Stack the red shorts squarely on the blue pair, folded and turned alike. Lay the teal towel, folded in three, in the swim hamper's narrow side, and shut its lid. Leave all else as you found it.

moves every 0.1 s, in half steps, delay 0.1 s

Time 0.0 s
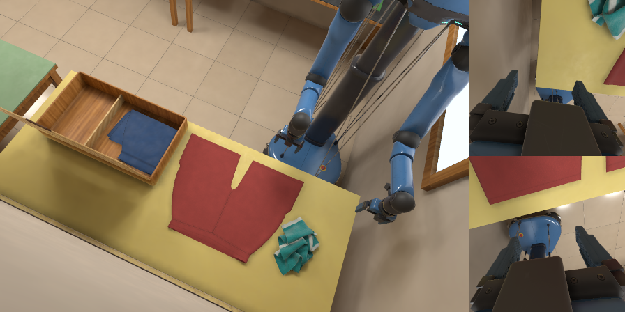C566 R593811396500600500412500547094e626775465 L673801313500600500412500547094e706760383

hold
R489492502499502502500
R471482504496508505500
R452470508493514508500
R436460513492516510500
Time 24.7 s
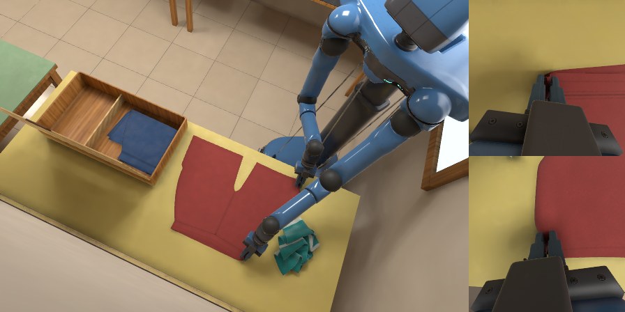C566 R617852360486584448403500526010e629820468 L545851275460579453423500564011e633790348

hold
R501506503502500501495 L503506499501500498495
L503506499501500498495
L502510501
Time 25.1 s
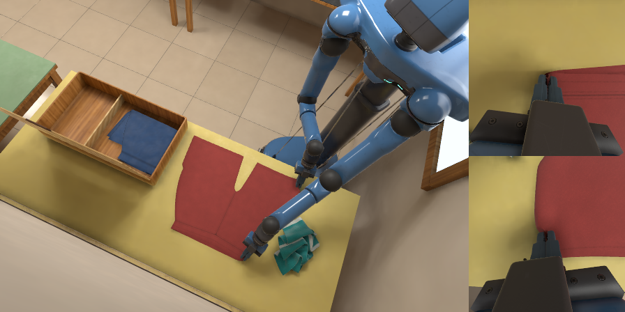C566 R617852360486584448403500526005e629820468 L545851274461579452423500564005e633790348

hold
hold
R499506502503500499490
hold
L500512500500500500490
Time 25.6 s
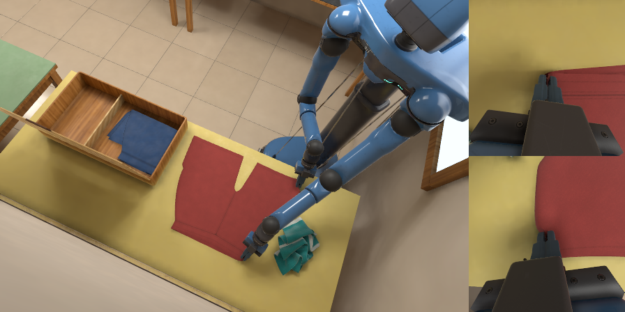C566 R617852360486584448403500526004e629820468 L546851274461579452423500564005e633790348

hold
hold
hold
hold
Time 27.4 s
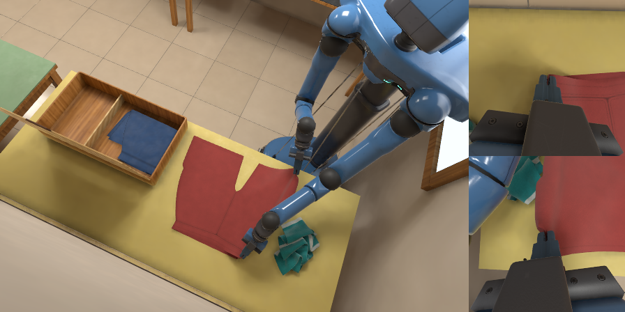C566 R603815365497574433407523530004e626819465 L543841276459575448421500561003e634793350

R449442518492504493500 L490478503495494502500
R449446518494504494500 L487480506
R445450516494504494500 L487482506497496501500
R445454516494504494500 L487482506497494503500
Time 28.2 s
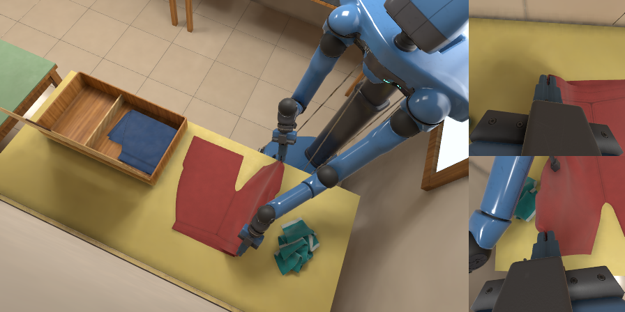C566 R582795371500568427411534531004e614816456 L538833278461572443418500557003e630791352

hold
hold
hold
hold
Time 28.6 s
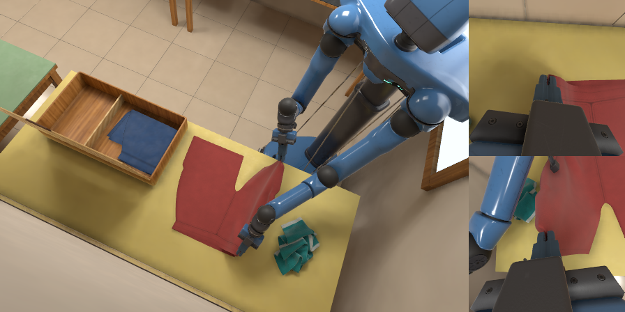C566 R582795371500568426411534531004e614816456 L539833278461572443418500557003e630791352

hold
hold
hold
B503495500
B509485500
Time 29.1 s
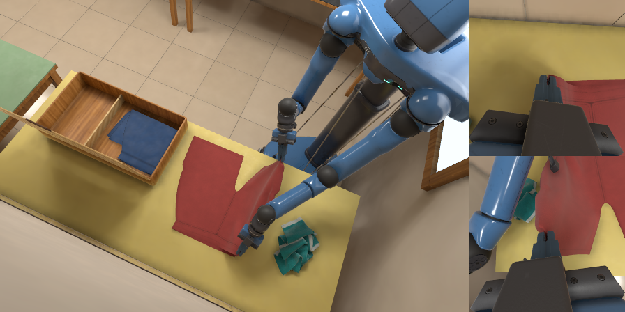C566 R582795371500568426411534531004e614816456 L539833278461572443418500557003e630791352

L496500501498498499500 B516475500
B522468500
B526462500
B529457500
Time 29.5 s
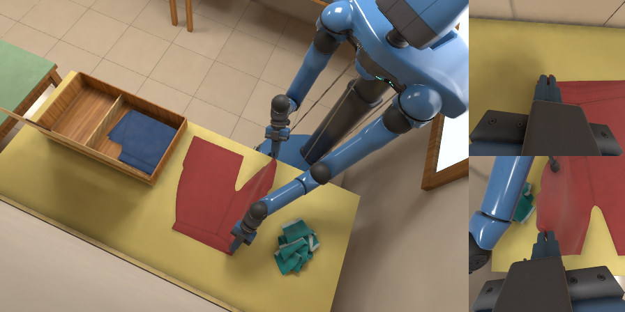C566 R573795376499568426411533531004e603816461 L528833282461572443417500556003e619791357

B530454500
B530454500
L502498501 B529456500
B527459500
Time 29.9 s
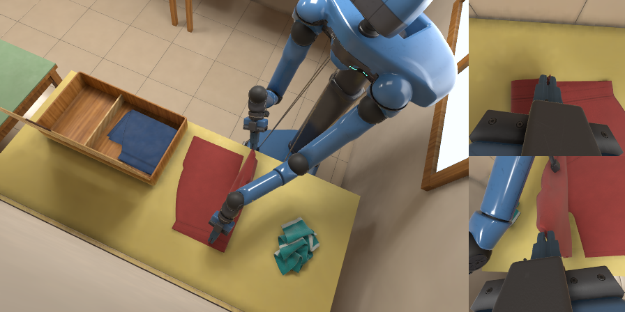C566 R550795386500568426411534531004e581816471 L506833292461572443417500556003e597791367

B523465500
B518473500
R507496498 B513481500
B507490500
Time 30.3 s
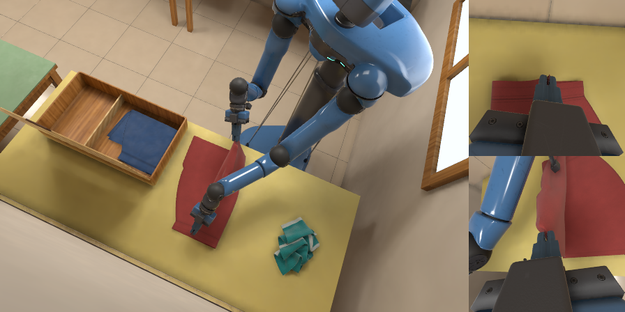C566 R531795394500568426411534531004e564816478 L488834300462572442417501556003e580791375

hold
hold
B500500500
hold
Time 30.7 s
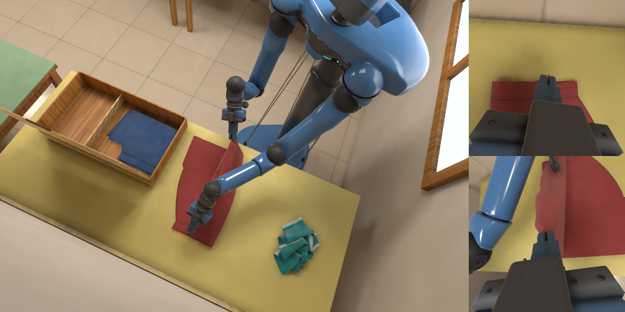C566 R529795395500568426411534531004e561816480 L485833301461572443417500556003e577791376

hold
hold
hold
hold
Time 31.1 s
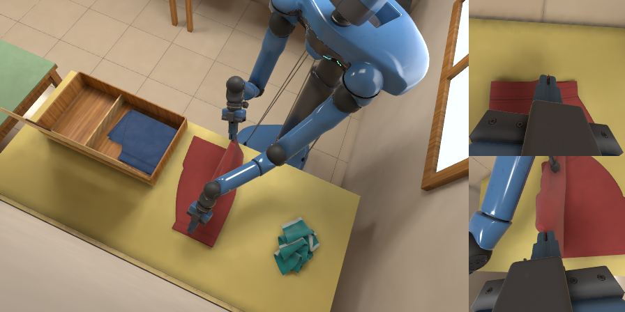C566 R529795395500568426411534531004e561816480 L485833301461572443417500556003e577791376

hold
hold
hold
R484506509 L497500501500498500500
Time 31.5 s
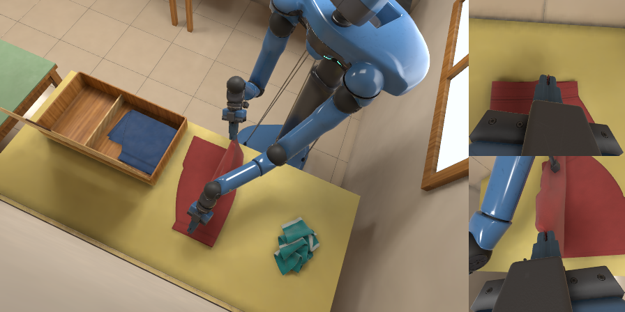C566 R530795395500568426411534531004e561816480 L486833301461572443417500556003e577791376

R468514518 L497500503
R454524526501502498500 L494498504500496500500
R446532531503504499500 L494498504500494500500
R444538531 L492500505499494502500
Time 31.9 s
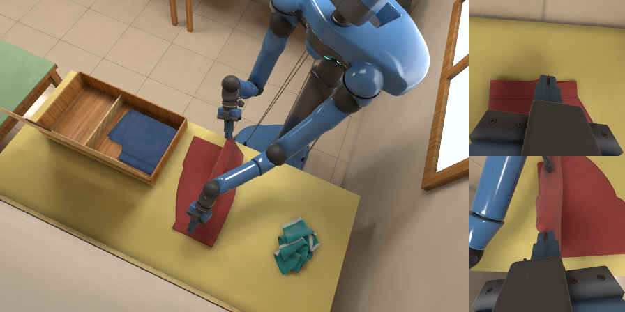C566 R523798398500568427412534532004e560816482 L485833302462572442416500555003e576790376

R447542530502502501500 L492500505499494502500
R449546528502504501500 L492500505500494500500
R453548525504506501500 L492502505500494500500
R455552524506504502500 L492502505500494500500
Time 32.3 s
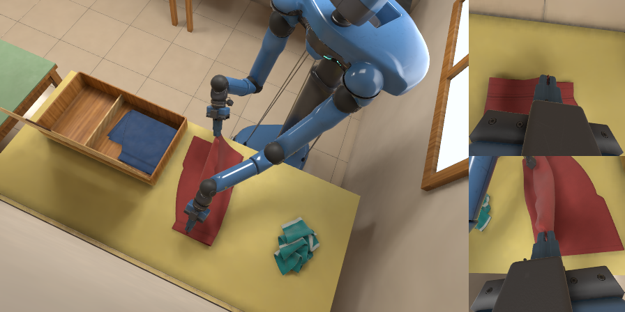C566 R511808405499569428412534534004e560817487 L483834303465572440414500551003e574788376

R458558523506504502500 L492502504500496500500
R463562521506504502500 L490504505500496500500
R465564519508504503500 L489506507
R468564518508502503500 L487506506
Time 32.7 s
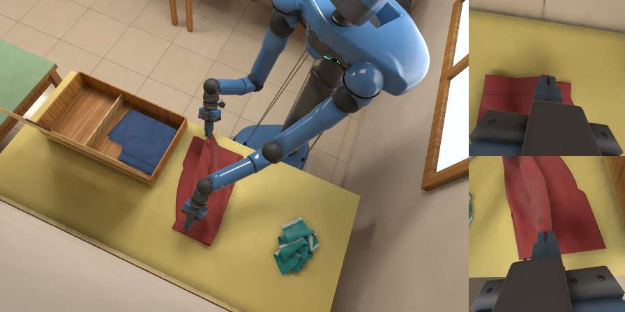C566 R502821410496572430413532538004e562818490 L481835304467572439412500547003e571785377

R476564515508500503500 L488510504503498499500
R481552510506500502500 L490508503
R489536507504500501500 L495504502
R497518503
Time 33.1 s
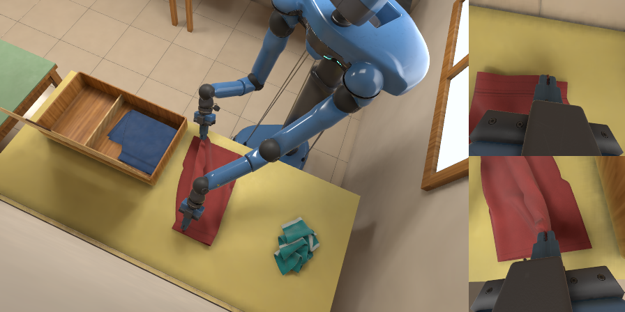C566 R496834413494575434413528540004e563818492 L478837305468573440411500546003e567780376

L500500500
hold
hold
hold
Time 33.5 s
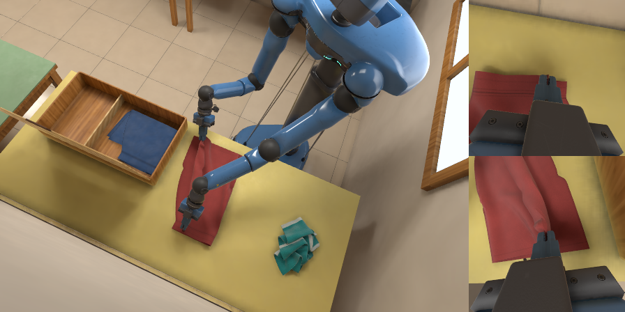C566 R495837413494575435412528540004e563818492 L478837305468573440411500546003e567779376

hold
R499500502 L500498500
R497500501
hold
L500500500
hold
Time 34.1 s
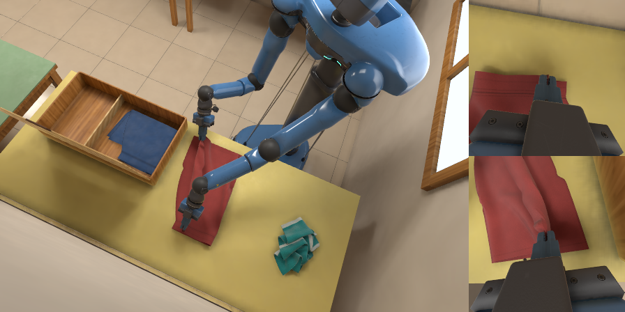C566 R495837413494575435412528540004e563818492 L478837305468573440411500546003e567779376

hold
R502500501 L500500500
R502512501e500514500 L500512500e498510499
R500528500e498530499 L500528500e498530499
R500542500e500540500 L500542500e498540499
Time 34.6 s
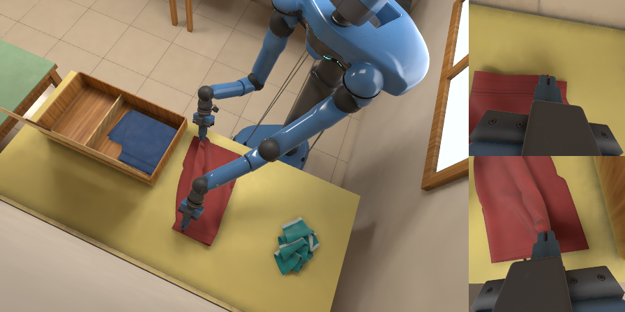C566 R495838413494575435412528540004e563819492 L478838305468573440411500546003e567780376

R500544500e500540500 L498544499e498538499
R500538500e500540500 L498536499e500538500
R500522500e496532499 L502524501e502534501
hold
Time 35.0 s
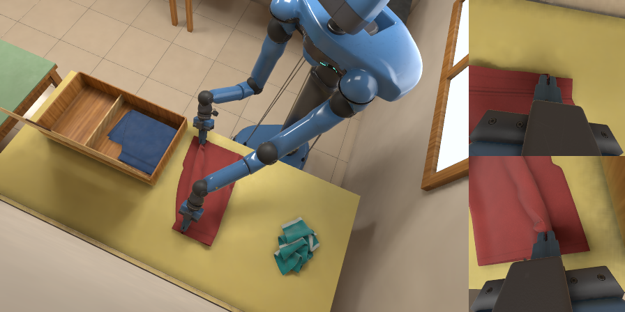C566 R495848413494575435412528540004e563828492 L477848305468573440411500546003e566789376

hold
hold
hold
L500500500
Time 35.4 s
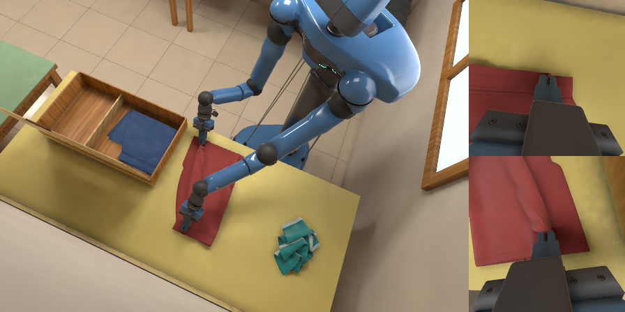C566 R495848413494575435412528540004e562830492 L478849305468573440411500546003e567791376

R499502502502500501510 L498500499500500500510
R497502503504500506505 L495500502501500503506
R492502504505500510514 L492500504501500503515
R492502504505500510500 L492500505501500503500
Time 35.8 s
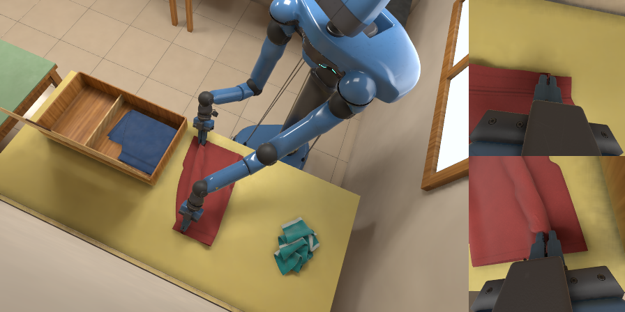C566 R494849414492577436412524540014e563830492 L477849306467573440411498546003e566790376

R490500503505502510513 L490500505502500505524
R490500503505502510500 L490500505502500505500
R492500504505500510509 L492498504501500503509
R492498504505500510500 L492500505501500503500
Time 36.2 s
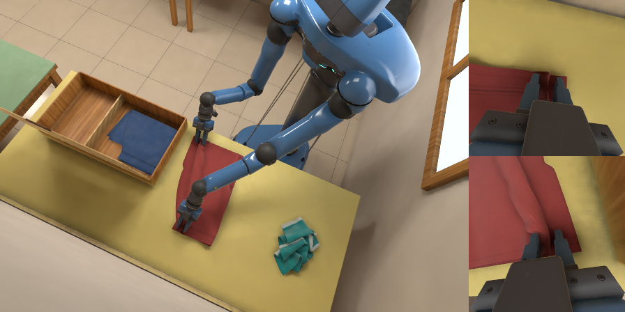C566 R492849415485578439410516542034e563830492 L475849307465573441412495546034e566789376

R490498505507500511500 L490502505502500505500
R485500507507500515500 L485500507505500510500
R482500508508500518500 L481498510505500510503
R482500508508500518500 L481498510505500510500
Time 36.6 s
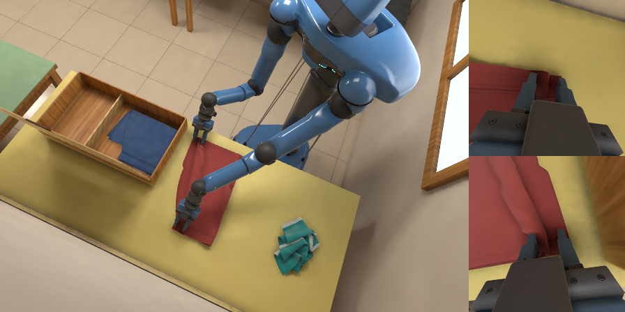C566 R489849416477579443409504542036e564830492 L472849308461572443412490546039e565788376

R482500508508500520504 L481498510504500512500
R482498508508500520500 L481500510505500510500
R485490507507500515500 L483494511505500510500
R493476508505500508500 L491476514
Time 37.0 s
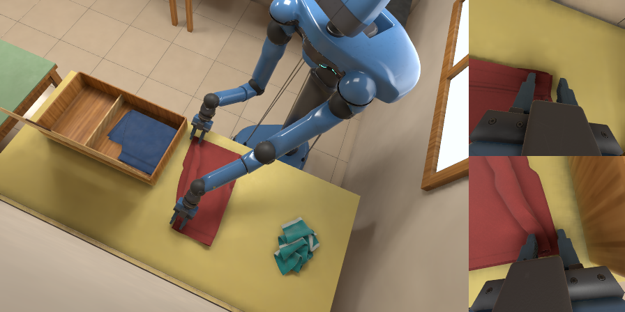C566 R485849418466579448410489541037e566831493 L468848310456571445413481545039e564786376

R501462509501500503500 L499464515
R505458510 L499456515
R504464508 L500462511
R501480503 L501480504
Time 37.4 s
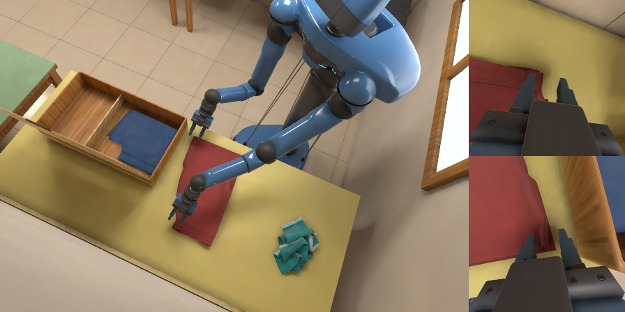C566 R485841420464578449410486541040e565830492 L467840314455571446413479545039e566791378

hold
hold
hold
R502498501 L502496501
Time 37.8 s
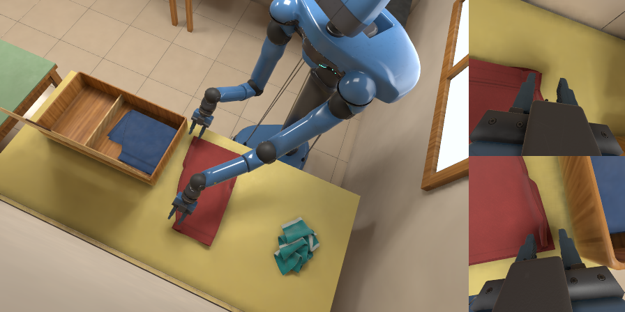C566 R485839420464578449410486541040e564830491 L467839314455571446413479545039e566792379

R502488501e502490501 L502488501e500490500
R502476501e502476501 L502476501e500474500
R500462500e500464500 L500460500e500462500
R500454500e499460497 L500452500e500460500
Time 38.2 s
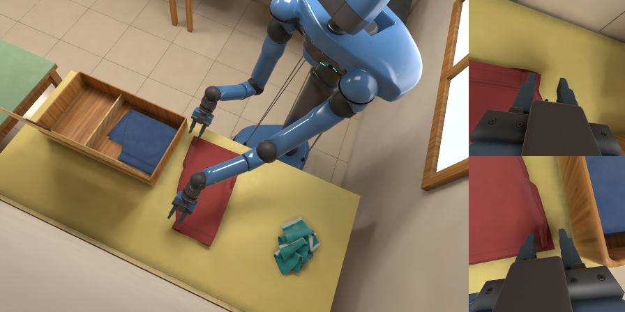C566 R486835420464578449410486541040e564828491 L467835314455571446413479545039e566790379

R500450500e497460497 L500450500e500460500
R500456500e498460499 L502456501e500462500
R500458500e500460500 L502458501e500460500
R502458501e502460501 L500458500e500458500
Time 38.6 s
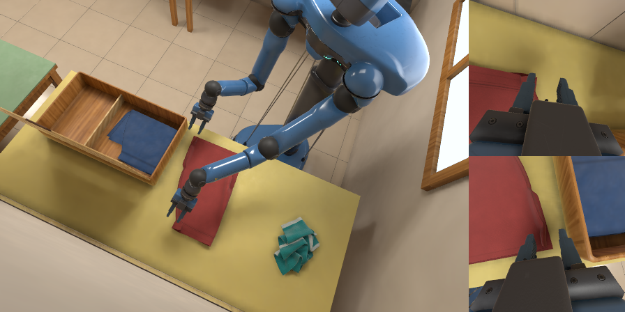C566 R486825420464578449410486541040e563818491 L467825314455571446413479545039e567781379

R502460501e502460501 L500460500e498458499
R500460500e502460501 L500460500e500460500
R500460500e500460500 L500460500e500460500
R500460500e502460501 L500460500e500460500
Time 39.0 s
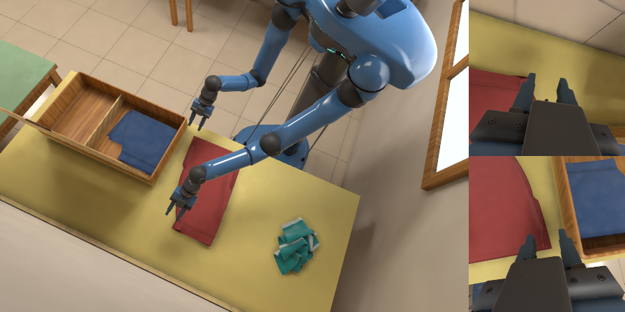C566 R486816420464578449410486541040e563809491 L467815314455571446413479545039e567772379

R500462500e502460501 L500462500e500460500
R500468500e503462503 L500466500e500460500
R502480501e505468504 L502478501e500466500
hold
